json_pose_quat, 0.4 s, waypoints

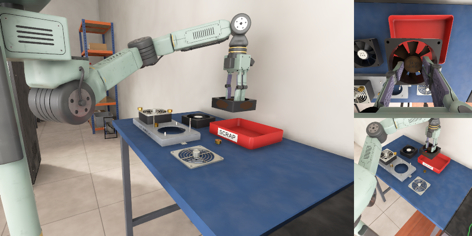R 765 -160 164, -2 -1 -100, -25 -97 1, 45. Base. Camera 95 -542 255, 68 70 -24, 72 -69 1
{"arm": {"position": [0.765, -0.160, 0.164], "rotation": [0.004, 0.992, -0.126, -0.008], "gripper": 0.045}, "base": [0.000, 0.000, 0.000]}

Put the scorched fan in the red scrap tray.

{"arm": {"position": [0.804, -0.197, 0.126], "rotation": [0.003, 0.992, -0.125, 0.000], "gripper": 0.036}}
